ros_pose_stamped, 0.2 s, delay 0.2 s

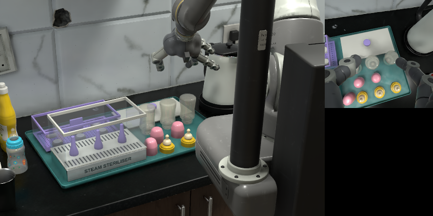R 717 45 238, 61 -4 -79, -5 -100 2, 69, tips 0 -48 176, 30 124 157, 0 45 178, -30 125 157. Base. Camera -810 524 874, 86 -25 -44, -27 -96 1
pose: {position: {x: 0.7171, y: 0.0446, z: 0.2379}, orientation: {x: 0.945, y: -0.019, z: 0.326, w: 0.017}}
gripper: {position: 0.0691}
thumb: {thumb_x: 0.0000, thumb_y: -0.0475, thumb_z: 0.1760}
index: {index_x: 0.0303, index_y: 0.1243, index_z: 0.1568}
middle: {middle_x: 0.0000, middle_y: 0.0448, middle_z: 0.1781}
ring: {ring_x: -0.0303, ring_y: 0.1249, ring_z: 0.1567}
base: {forward: 0.0000, left: 0.0000, turn_left: 0.000}

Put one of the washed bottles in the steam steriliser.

pose: {position: {x: 0.7455, y: 0.0374, z: 0.2189}, orientation: {x: 0.936, y: -0.108, z: 0.330, w: 0.057}}
thumb: {thumb_x: 0.0000, thumb_y: -0.0477, thumb_z: 0.1759}
index: {index_x: 0.0303, index_y: 0.1243, index_z: 0.1567}
ring: {ring_x: -0.0303, ring_y: 0.1252, ring_z: 0.1567}
